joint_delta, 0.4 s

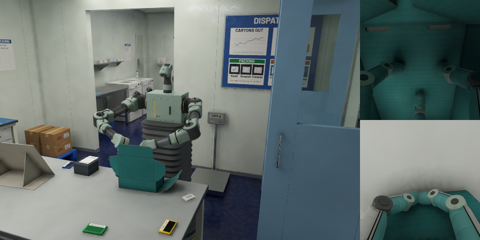R joints 79 24 -103 89 -125 86 72, 512 -104 826, 0 0 -100, -87 49 0, 3, tips 0 -8 145, 6 1 141, -13 9 144. L joints 80 17 -105 86 -124 84 83, 505 55 818, 0 -1 -100, 82 57 0, 56, tips 0 36 147, 31 -18 146, -31 -18 146. Torso joints 399. Base. Camera 1834 709 1619, -91 -31 -26, -32 95 1

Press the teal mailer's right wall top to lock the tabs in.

R502499501498503502497497t500508496i492496496m510493495 L491498497491497494498501t500500500i500500500m499500500 B500500500
